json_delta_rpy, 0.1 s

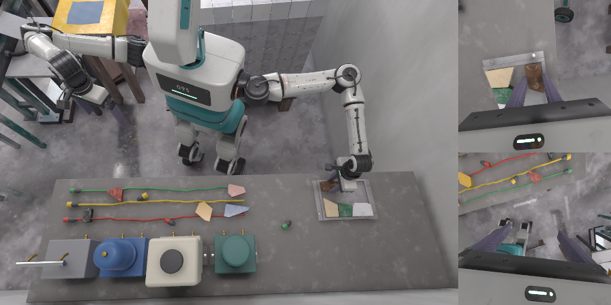R 330 -220 325, 0 0 -100, 0 -100 0, 128. L 158 658 42, 1 0 -100, -92 -39 -1, 40. Camera 621 348 1120, -37 -13 -92, -37 93 2

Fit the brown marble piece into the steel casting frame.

{"left": {"position": {"x": -0.7, "y": -1.1, "z": -3.0}, "grip": 0.24}}
